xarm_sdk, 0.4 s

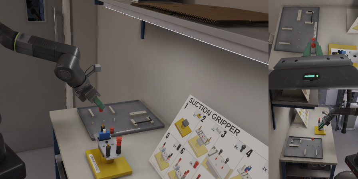R 417 -332 162, 59 -13 -79, -23 -97 -1, 16. Base. Camera -212 -1095 644, 68 63 -38, 69 -72 6
arm.set_servo_cartesian([417.3, -332.2, 161.8, -179.0, -37.4, -13.6])
arm.set_gripper_position(121)
base.move(0.0, 0.0, 0.0)

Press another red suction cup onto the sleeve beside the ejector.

arm.set_servo_cartesian([371.5, -397.7, 181.1, -179.4, -37.2, -20.6])
arm.set_gripper_position(109)
base.move(-0.1, -0.2, 0.0)
